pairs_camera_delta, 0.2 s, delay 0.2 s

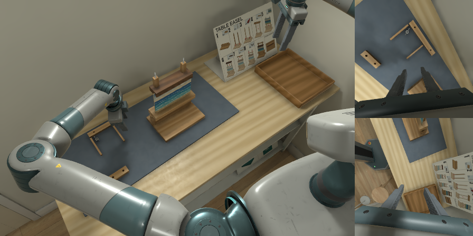R 411 -310 1023, 1 57 82, -13 -81 57, 69. L -228 20 1096, 5 42 90, -12 -90 43, 48. Base. Camera 1061, -1 -57 -82

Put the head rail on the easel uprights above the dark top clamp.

R: position x=+0 y=+0 z=+0 rotation rx=-0.1 ry=-0.1 rz=+0.0 | L: position x=-109 y=-9 z=+61 rotation rx=-7.7 ry=-13.4 rz=-19.3 | base forward=+0 left=+0 turn_left=+0.0
